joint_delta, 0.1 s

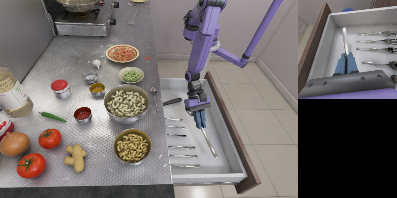R joints 10 -53 53 124 -29 -40 -172, 389 315 87, 22 64 -73, 92 -39 -6, 10. Camera 847 453 669, -47 -49 -73, -76 64 6

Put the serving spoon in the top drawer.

R580381568436546480497491
